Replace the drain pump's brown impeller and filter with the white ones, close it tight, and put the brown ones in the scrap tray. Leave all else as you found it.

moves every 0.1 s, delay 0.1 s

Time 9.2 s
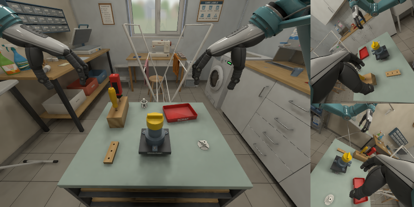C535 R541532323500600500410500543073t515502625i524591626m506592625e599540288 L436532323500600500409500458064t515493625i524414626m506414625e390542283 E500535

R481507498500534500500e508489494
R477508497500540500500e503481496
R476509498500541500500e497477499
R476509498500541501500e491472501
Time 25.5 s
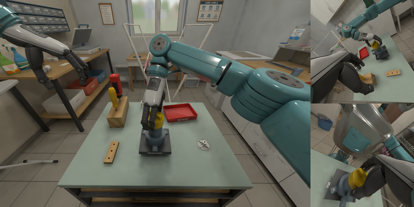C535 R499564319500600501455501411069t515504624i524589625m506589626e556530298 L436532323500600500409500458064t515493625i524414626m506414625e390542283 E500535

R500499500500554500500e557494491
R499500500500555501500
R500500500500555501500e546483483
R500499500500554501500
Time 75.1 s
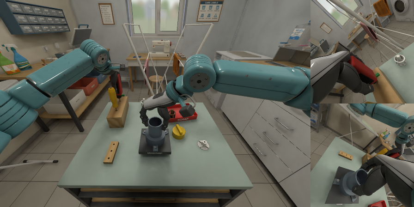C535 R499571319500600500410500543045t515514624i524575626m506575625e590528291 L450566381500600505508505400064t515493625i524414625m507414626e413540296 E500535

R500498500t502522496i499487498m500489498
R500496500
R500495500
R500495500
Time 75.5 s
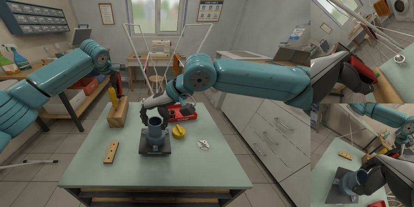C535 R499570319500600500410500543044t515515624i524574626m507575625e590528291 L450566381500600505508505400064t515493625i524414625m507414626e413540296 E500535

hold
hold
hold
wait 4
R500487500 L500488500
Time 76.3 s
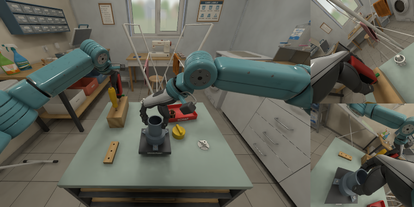C535 R499569319500600500410500543044t516515624i524574626m507575625e590528291 L450566381500600505508505400064t515493625i524414625m507414626e413540296 E500535

R500473500 L500475500
R500464500e497480496 L500468500
R498465502 L500469500
R488480517 L500470500
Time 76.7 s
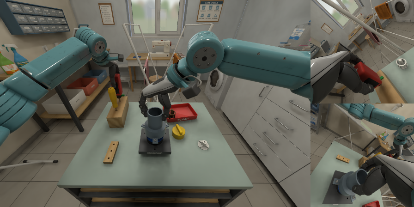C535 R499557319500600500410500543044t516515624i524574626m507575625e589523290 L449556381500600505508505400064t515493625i524414625m507414626e415536296 E500535

R477499532 L500470500
R472513539 L500470501
R471520540 L500471500
R472523540 L501481499
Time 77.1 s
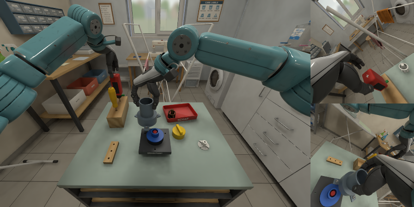C535 R490557332500600499410501543044t515515624i524574626m507575625e578522294 L450543381500600505508505400064t515493625i524414625m507414626e420528296 E500535

R473527538e460514508
R477533532
R483537523
R492542513
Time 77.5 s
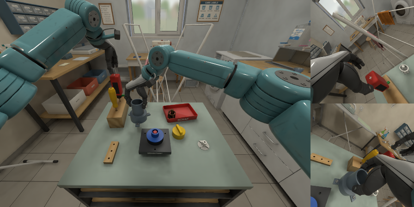C535 R479570347500600499410501543044t515515624i524574626m507575625e561529298 L450540381500600505508505400064t515493625i524414625m507414626e422525296 E500535

R498541505 L500500500
R500530500
R500517499t501517497i499491498m499492497
R500508500t500506499i500497499m500497499
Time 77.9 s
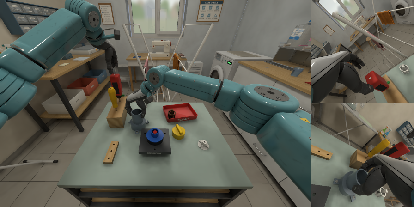C535 R478585349500600499410501543044t516515624i524574626m507575625e558539299 L450540381500600505508505400064t515493625i524414625m507414626e421525296 E500535

Rt500499500i500501500m500501500
Rt500499500i500502500
Rt500499500i500502500m500502500
Rt500499500i500503500m500503500
Rt500495500i500507500m500506500
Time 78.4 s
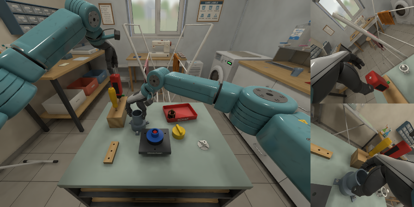C535 R478586349500600500410500543049t515512624i524576626m507577625e559540300 L450540381500600505508505400064t515493625i524414625m507414626e421525296 E500535

Rt500490500i500512500m500510500
Rt500493500i499509500
Rt500498500
hold
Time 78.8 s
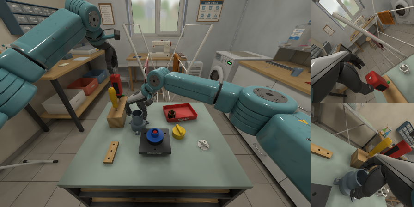C535 R478586349500600500410500543067t515504624i524587626m507586625e559540300 L450540381500600505508505400064t515493625i524414625m507414626e421525296 E500535

Rt500502500
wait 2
R500487500
R501474498t500503500i500499500m500497500e501484499
R508470488t500508500i500493500m500492500e515480498
R518474476t500511500i500490500m500489500e530482497
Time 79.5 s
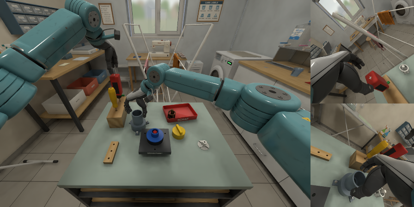C535 R478581349500600500410500543065t515507624i523587626m507587625e559537299 L450540381500600505508505400064t515493625i524414625m507414626e421525296 E500535

R526481466t500504500i500490500m500495500e542486494
R530487459t500503500i500496500m500496500e548488490
R532492455t500499500m500499500e548489487
R531495456t500505499i500498499m500496499e544491485
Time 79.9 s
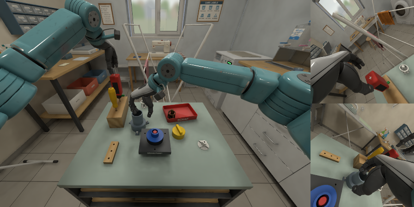C535 R487572336500600500410500543048t515515625i523577626m507578625e575530297 L450540381500600505508505400064t515493625i524414625m507414626e421525296 E500535

R525505464t500501500i500499500m500499500
R518515474t500504500i500497500m500498500
R509513487t500511499i500494499m499495499
R503505496t500501500i501500500m500501500
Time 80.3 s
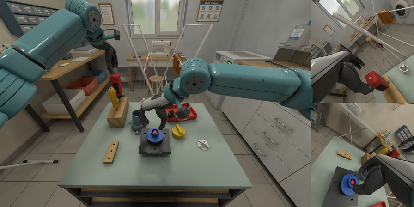C535 R498574320500600500410500543043t515517624i523576626m507575625e590529292 L450540381500600505508505400064t515493625i524414625m507414626e421525297 E500535

Ri500502500
Rm500503501
hold
hold
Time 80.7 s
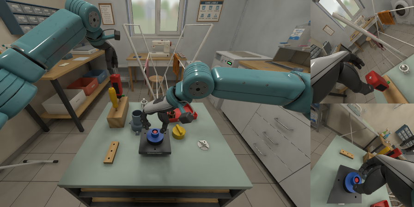C535 R499575319500600500410500543042t515519624i524575625m506576625e591530291 L450540381500600505508505400064t515493625i524414625m507414626e421525296 E500535

R500511501
R499519501t500503500i500497500m500497500
R500515500t500506500i500495500m500495500
Rm500495500
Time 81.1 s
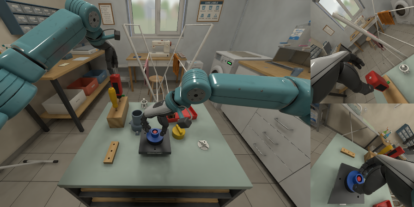C535 R499580319500600499410500543039t515520624i523574625m506574625e591532292 L450540381500600505508505400064t515493625i524414625m507414626e421525296 E500535

R500500500t500504500i500495500m500495500
Rt500504500i500495500m500495500
Ri500495500m500495500
Rt500504500i500495500m500495500
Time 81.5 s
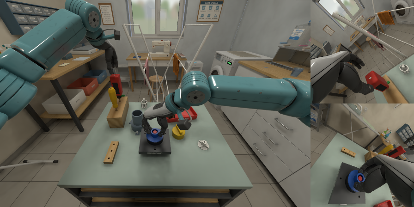C535 R499580319500600500410500543027t516525624i523567625m506568625e591533292 L450540381500600505508505400064t515493625i524414625m507414626e421525296 E500535

R500500500t500499500i500495500m500495500
Rt500503499i500499499m500499499
Rt500508498i500499499m500498498
Rt501513497i500498499m500497498
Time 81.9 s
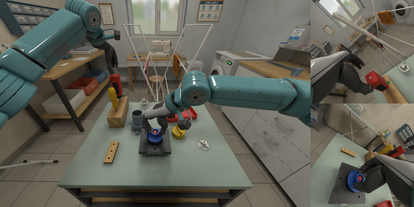C535 R499580319500600500410500543025t515525624i524565625m506565625e591533292 L450540381500600505508505400064t515493625i524414625m507414626e421525296 E500535

Ri499496499
Rt500510498i499495499m500495499
Rt500509498
Rm500495498
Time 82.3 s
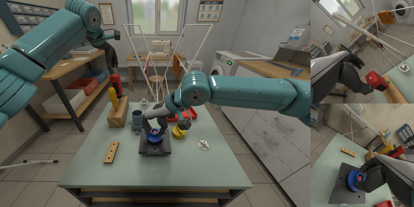C535 R499580319500600500410500543023t516527624i524566625m506566625e591533292 L450540381500600505508505400064t515493625i524414625m507414626e421525296 E500535

hold
hold
Lt500501500i499499500m499501500
Lt501505501i498494501m499512496
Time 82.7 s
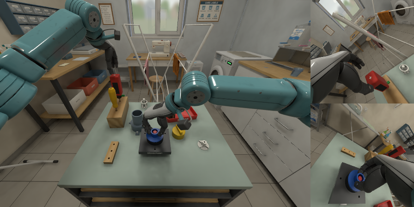C535 R499580319500600500410500543023t516527624i524565625m506566625e591533292 L450540381500600505508505400064t515493625i524414625m507414626e421525296 E500535

Lt500512500i495487500m498530481
Lt500516499i493484499m499536463
Lt500514498i494488498m501527461
Lm501513472
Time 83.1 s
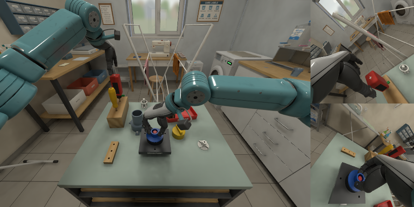C535 R499580319500600500410500543023t516527624i524565625m506566625e591533292 L450540381500600505508505400068t515507624i518398625m505449597e421525296 E500535

Lm501504488
Lm500502493
Lm500500495
R500493500 L507504491500505500500t500495501i499506501
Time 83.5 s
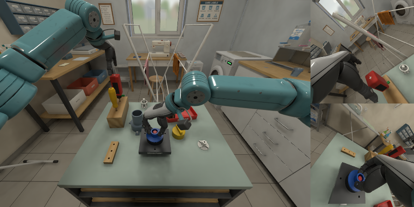C535 R499580319500600500410500543023t516527624i524565625m506566625e591533292 L450540381500600505508505400071t515512623i516396624m506457577e421525296 E500535

R500481500 L521510475499513500500t500490501i499512501
R504473499 L530515463499519500500t500488501i499512500e473517495
R512471498 L533516459499521500500t500487500i500507499
R524483497 L534517458498522501500t500488500i500507499
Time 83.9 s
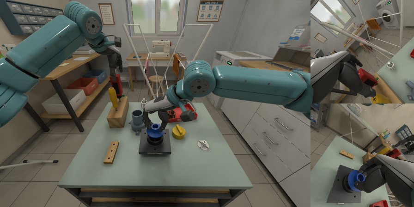C535 R500572319500600500410500543023t516527624i524565625m506566625e591530291 L459545370500600505488505401053t515501624i515409626m506456574e414530295 E500535

R537506495e531505483 L534517458498522501500t500488500i500511500
R545523494e539512477 L534517458498522500500t500487500i500512500
R546528494 L534517459498522500500t500489500i500512500
R544529494 L534516459498522500500t500490500i500512500
